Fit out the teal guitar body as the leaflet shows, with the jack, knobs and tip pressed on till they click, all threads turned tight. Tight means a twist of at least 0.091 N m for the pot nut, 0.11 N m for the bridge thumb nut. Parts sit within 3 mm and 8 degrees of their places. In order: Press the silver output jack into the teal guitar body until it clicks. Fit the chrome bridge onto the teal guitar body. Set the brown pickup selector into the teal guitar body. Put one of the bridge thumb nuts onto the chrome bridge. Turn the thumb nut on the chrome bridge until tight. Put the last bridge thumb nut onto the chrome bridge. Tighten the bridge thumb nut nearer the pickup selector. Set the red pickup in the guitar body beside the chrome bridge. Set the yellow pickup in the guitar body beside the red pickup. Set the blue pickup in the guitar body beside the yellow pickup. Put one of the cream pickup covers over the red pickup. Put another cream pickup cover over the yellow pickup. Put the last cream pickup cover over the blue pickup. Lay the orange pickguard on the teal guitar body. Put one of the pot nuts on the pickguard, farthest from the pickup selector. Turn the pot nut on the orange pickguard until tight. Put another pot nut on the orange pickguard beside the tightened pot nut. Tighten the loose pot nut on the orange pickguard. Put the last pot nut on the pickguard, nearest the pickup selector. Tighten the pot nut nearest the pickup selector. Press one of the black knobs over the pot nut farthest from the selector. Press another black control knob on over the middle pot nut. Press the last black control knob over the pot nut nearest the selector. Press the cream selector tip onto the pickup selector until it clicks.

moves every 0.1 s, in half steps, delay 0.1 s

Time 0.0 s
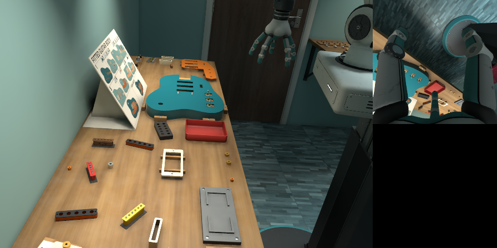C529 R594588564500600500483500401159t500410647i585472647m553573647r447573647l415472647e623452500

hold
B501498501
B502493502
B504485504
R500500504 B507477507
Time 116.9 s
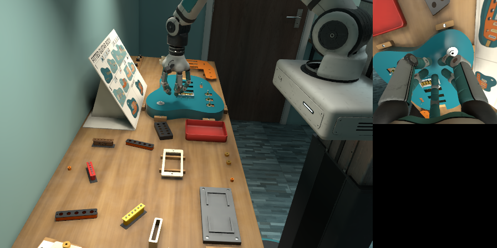C529 R496623532500600501461499592031t500476646i523493647m514519646r486519647l478493647e546481491

R484498370497486499500
R485498369499484498500
R483500368500484500500
R481500369498484501500
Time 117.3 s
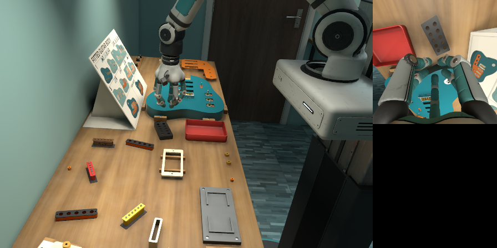C529 R492623504500600501451499587031t500476646i522493647m514519646r486519647l478493647e542475477

R482498371498482501500
R482498371498482501500
R484498370498482501500
R484500370498482501500
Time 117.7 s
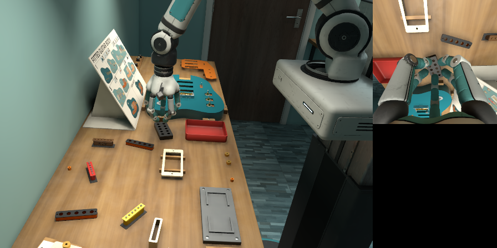C529 R488623476500600501440499580031t500476646i522493647m514519646r486519647l478493647e539473462

R482498371497480499500
R480498372497480499500
R480498372498480501500
R482500371498480501500
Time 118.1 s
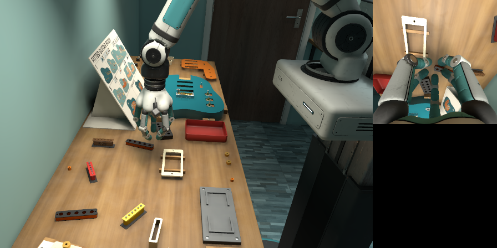C529 R484623452500600501430500572031t500476646i522493647m514519646r486519647l478493647e538473451

R482500371498482501500
R482500371498482501500
R482498371497480499500
R480498372497480499500
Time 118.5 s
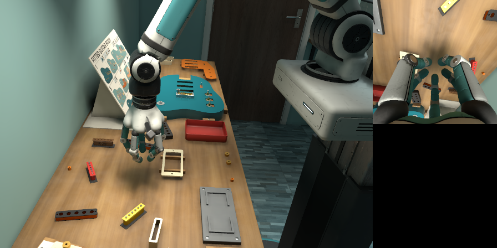C529 R480623420500600501420499559031t500476646i522493647m514519646r486519647l478493647e536476433

R481498374498482501500
R481498374498482501500
R483498373498482501500
R483498373500484500500
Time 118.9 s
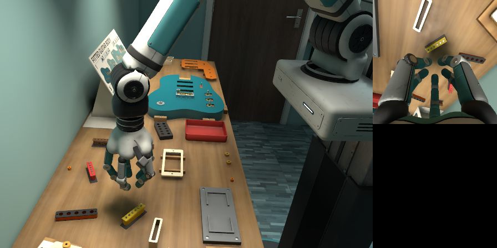C529 R475623393500600501412499548031t500476646i522493647m514519646r486519647l478493647e536482419

R481498374500484500500
R481498374497484499500
R481498374497486499500
R481500374498486501500
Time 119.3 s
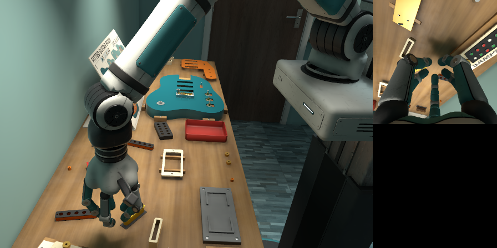C529 R472623368500600501408500539031t500476646i522493647m514519646r486519647l478493647e535489409

R483504373498486501500
R485514381498488501500
R485530394498490501500
R490542423498494501500
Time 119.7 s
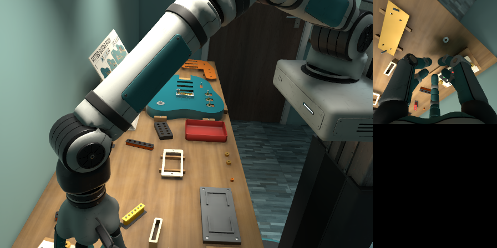C529 R468625342500600501405500530031t500476646i522493647m514519646r486519647l478493647e535504396

R494544460498496501500
R500532487
hold
R501500502
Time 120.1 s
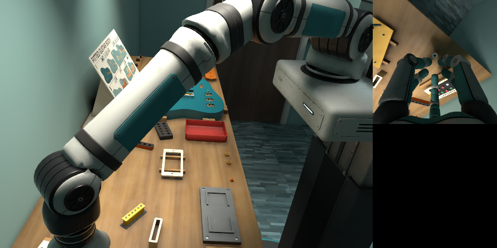C529 R467634333500600501404500528031t500476646i522493647m514519646r486519647l478493647e534518390

hold
hold
R507508496
R514520488
R516532484498498501500
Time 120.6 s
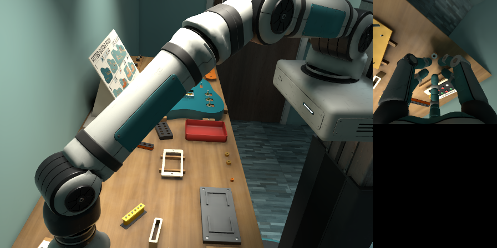C529 R467634333500600501404500528031t500476646i522493647m514519646r486519647l478493647e534519390

R512538489
R509532495
R504522500
R501508502
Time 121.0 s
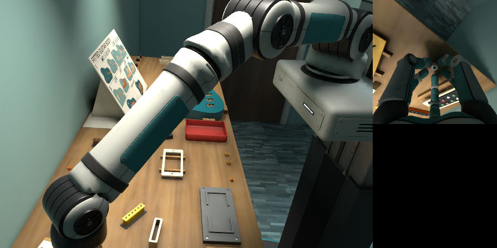C529 R469642330500600500404500527031t500476646i522493647m514519646r486519647l478493647e534525388

hold
hold
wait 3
R503498505
hold
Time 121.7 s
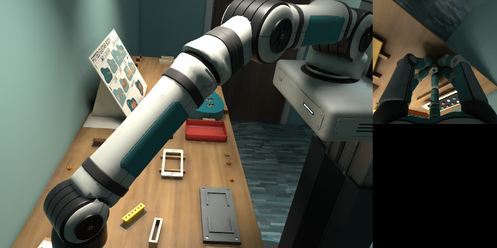C529 R469643330500600500404500527031t500476646i522493647m514519646r486519647l478493647e534526388

hold
hold
Rt500503500i496501500m498497500r502497500l503501500
Rt500504500i494502499m497496500r503495499l505501500
Rt500504501i494502500m497496500r503495500l505501500
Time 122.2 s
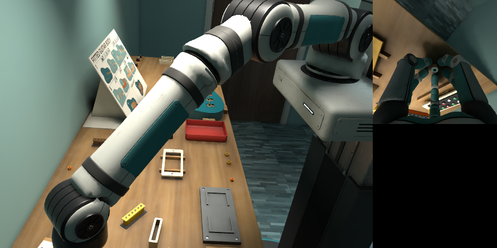C529 R469644330500600500404500527030t500477646i522493647m513518647r487518647l478493647e534526388

Rt500504501i495502500m497496500r503496500l505501500
Rt500505500i495501500m497496500r503496500l505502500
Rt500506500i494502500m497496500r504496500l505502500
Rt500506500i494502500m497496500r504496500l505502500
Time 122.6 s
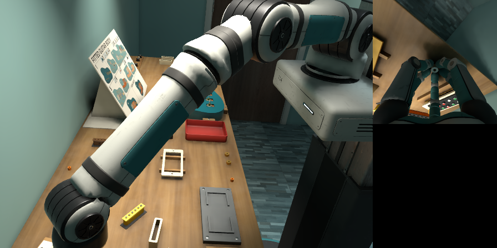C529 R469644330500600500404500527016t500484647i515495647m510513647r491512647l485495647e534526388

Rt500506500i499500500m497496500r504495500l501500500
Rt500503498i496501497m498498498r502497498l504501498
R502498504t500505496i491503494m495494495r505493494l509502495
Rt500509494i486504492m493490492r507489491l513504492
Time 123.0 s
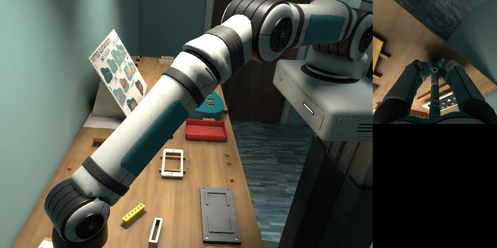C529 R469643330500600500404500527012t500486648i514496648m508511648r492511648l486496648e534526388

Rt500510494i486504492m493489492r508489491l514504492
R503492501m493490494r508490493
R503484501m493491494l513504493
R502468504t500509495
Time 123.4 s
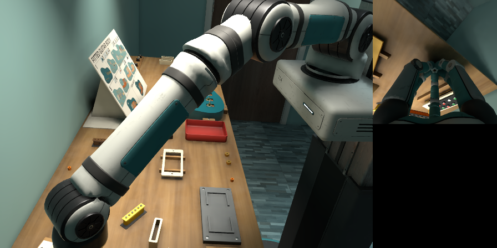C529 R469643330500600500404500527010t500486647i513497647m508510646r492510646l487496647e534525388

R501448506
R505430522500494500500
R512418551500488500500
R517426582500482500500
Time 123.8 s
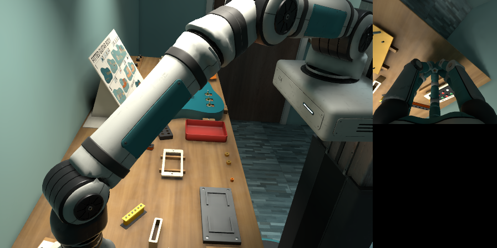C529 R469634332500600500403500525011t500487646i513497647m508511646r493510647l487496647e535516390

R522450607502478499500
R528476622502476499500
R528490626502474499500i486502492m493490493l512505492
R528496626502472499500
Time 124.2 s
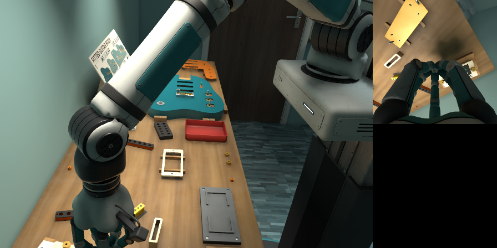C529 R474623356499600500400499508011t500487646i513497647m508511646r493510647l487496647e537491403

R526498627500470500500
R526498627500468500500
R528498626502466499500
R528498626502464499500i486503493l513503493
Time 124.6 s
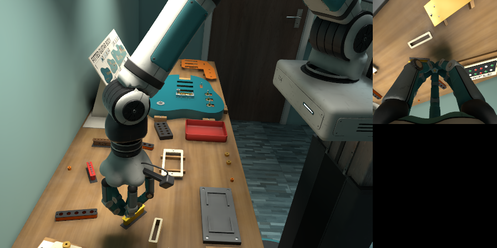C529 R479623379499600499401499488011t500487646i513496647m508510646r493510647l487497646e538483412

R528498626502464499500
R526498627502464499500
R526498627502462499500
R528498626500460500500
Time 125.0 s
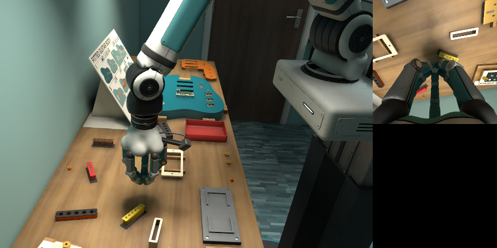C529 R484623406500600500407500462011t500487647i513496647m508510646r493510647l487496646e539476425

R527498624500460500500
R528498626503460501500
R528498626503460501500
R528500626502458499500
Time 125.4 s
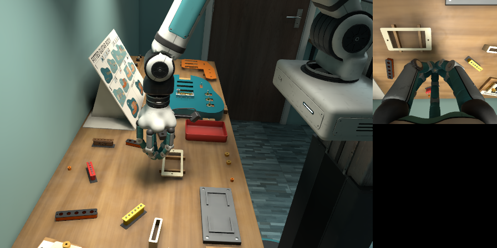C529 R490623432500600499422499437011t500487647i513496647m508510646r493510647l487496646e540471439

R526498627502458499500
R523498626502460499500
R525498625503460501500
R528500626503460501500
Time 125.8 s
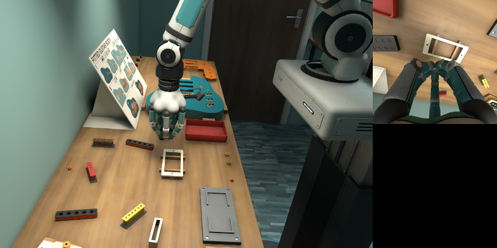C529 R496623462500600499447500415011t500487647i512496647m508510646r493510647l487496646e542469458

R528500626502460499500
R526498627502460499500
R523498626500462500500
R525498625500462500500
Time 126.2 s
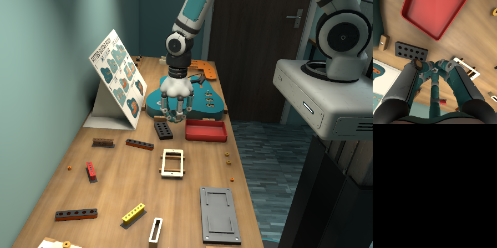C529 R500623486500600499471499404011t500487647i512496647m508510646r493510647l487496646e545470469

R526498627503464501500i485503491m492491493l512504493
R526498627503466501500
R527500624502466499500
R525500625502468499500
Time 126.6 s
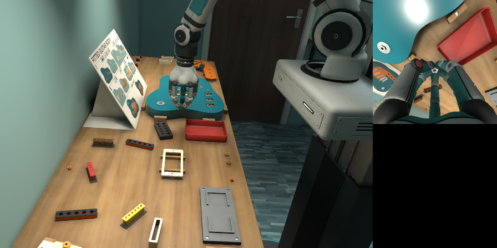C529 R506623516500600499500499400011t500487647i512496647m508511646r493510647l487496646e550474486

R527498624503470501500
R527498624503472501500
R527498624502474499500
R526502618502476499500
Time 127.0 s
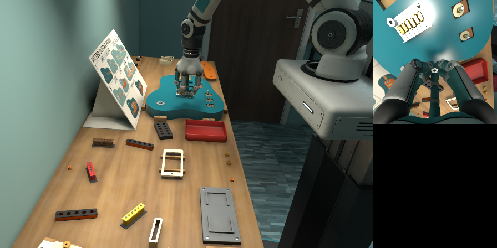C529 R511623539500600499519499402011t500487647i512496647m508511646r493510647l487496646e553478496

R526504609503480501500
R520510587503486501500
R514514559502490499500
R507514530
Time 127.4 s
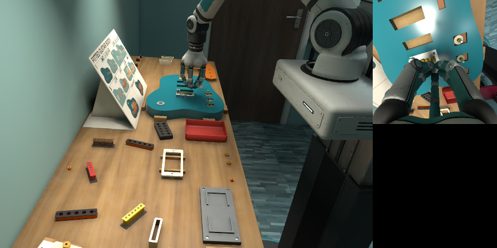C529 R516624563500600500534500406011t500487646i512496647m508511646r493510647l487496646e556487506

hold
R502500499501500502500
hold
hold
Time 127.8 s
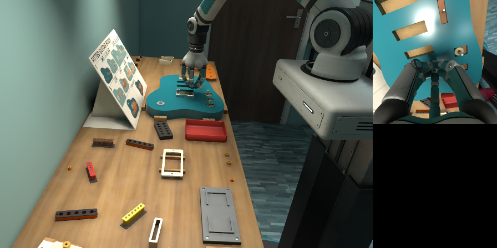C529 R516626567500600500536500407011t500487646i512496647m508511646r493510647l487496647e556490509

hold
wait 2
R502498495
hold
hold
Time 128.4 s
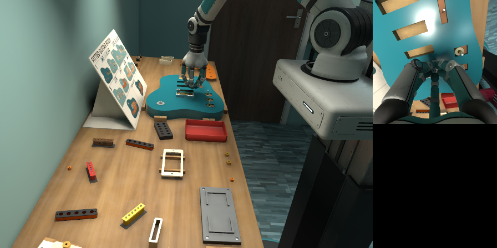C529 R516626566500600500536500407011t500487646i512496647m508511646r493510647l487496647e556490509

R501498497
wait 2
R502506499500498500500
R501512497500496500500
R501514497
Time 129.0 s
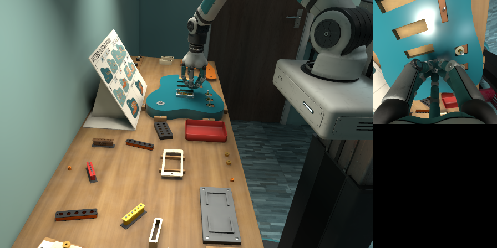C529 R516627566500600500536500407011t500487646i512496647m508511646r493510647l487496647e556490509

R501512497
R504510498
R502506499
R502504499
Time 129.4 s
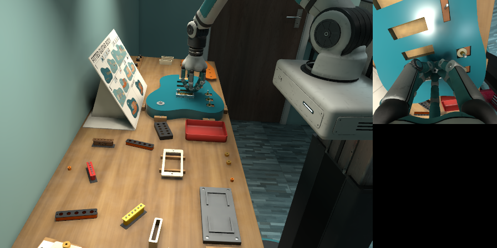C529 R516630566500600500538500407011t500487646i512496647m508511646r493510647l487496647e555492510

R501504497
hold
R502500499
hold
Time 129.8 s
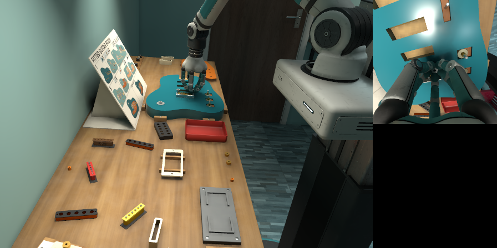C529 R516631566500600500538500407011t500487647i512496647m508511646r493510647l487496646e555493510

hold
R502500499500542500500t500508496i486502492m494491494r507490493l511503494
R502500499500586500500t500507497i488501494m495493496r506492495l509502496
R502500499500606500500t500506497i489501494m495494496r505492495l508502496
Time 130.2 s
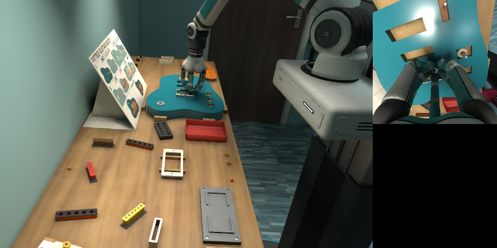C529 R516631566500600500527500404011t500487647i512496647m508511646r493510646l487496647e555493510

R502500499502606499500r504493496
R502500499502606499500i490502494m495495496l508502496
R501500497500608500500t500506497m496495497r503494497
R502500499500608500500i490502495m494497497l507502497
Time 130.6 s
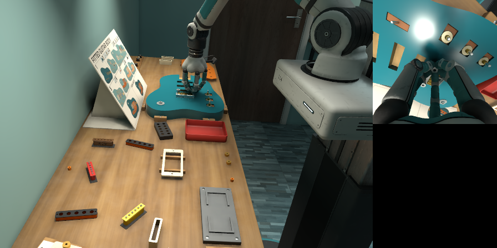C529 R516631566500600500453500412011t500486647i512495647m509510646r493510646l487496647e555493510

R502500499500606500500m493498497
R502500499500606500500t500505497i491502495l507501496
R502500499500606500500m494499498
R502500499500606500500
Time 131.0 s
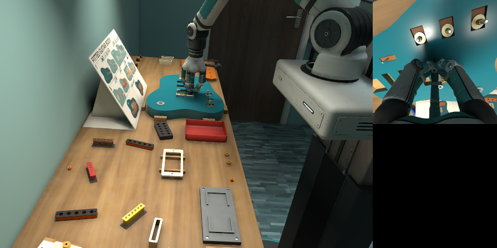C529 R516632566500600500404500471011t500486647i512496647m509509646r492511647l486496647e555493510

R502500499502606499500
R502500499502606499500
R502500499501606502500i493506496
R502500499501608502500i496509497m493499498r504492496l508501497
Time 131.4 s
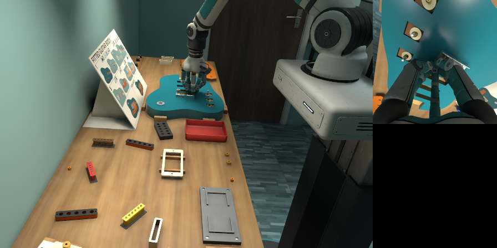C529 R516632566500600500416500555012t500487646i509490646m509510646r492511647l487496647e555493510

R500498500500608500500i499511498m493497497l507501497
R500498500500606500500r503491495l506500497
R500500500500606500500
R500500500500606500500l506502497
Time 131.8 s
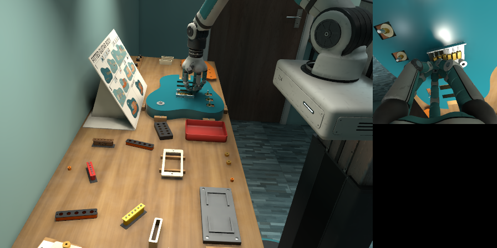C529 R516632566500600500480500598012t500487646i509492646m509512647r491511647l488495647e555493510

R498500501501606502500
R498502501503606501500t500503498i495509497m492494495r504494496l505502497
R501500502502608499500t500503499m494493496r506496497
R501500502500608500500m496493496r507496497l505503497
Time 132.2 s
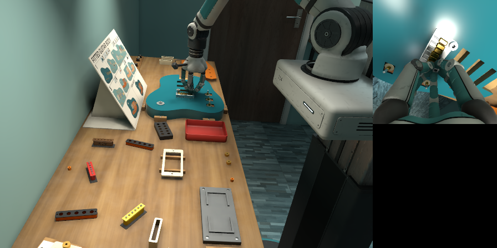C529 R516632566500600500545500589012t500488646i512494647m507513647r490508647l489494646e555493510

R501500502500606500500
R503502501500606500500
R503502501502606499500r508496496l505504497
R504502500502606499500
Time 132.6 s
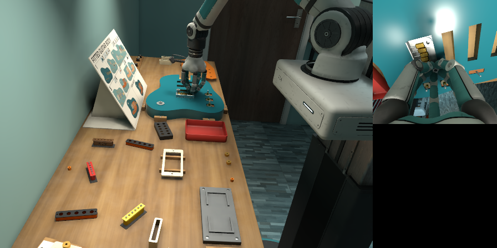C529 R516631566500600499595500531012t500488646i512495647m508513647r490509647l489495646e555493510

R504500500501606502500m496492496r508497496
R504500500501606502500
R504502500500596500500
R504502500499558498500l505502497
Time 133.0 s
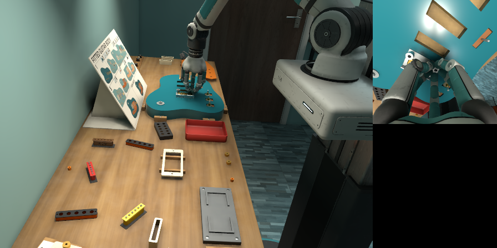C529 R516632566499600500589501455012t500487646i512494647m509513647r492511647l489496646e555493510

R506500499500522500500
Rr503491495l506501497
hold
Rt500502499i496505498m496496497r502494497l504501498
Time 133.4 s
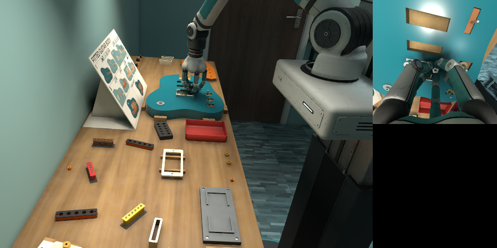C529 R516632566499600500574500433012t500488646i512494647m509512647r494513647l488496646e555493510

R504496498t500501499i499502499m499499499r501498499l501500499
R504494498499488498500t500499500i501500500m501500500r500501500l499500500
R505494497500452500500m501500500r500501500
R504496498500414500500t500499500i501500500m501501500r500501500
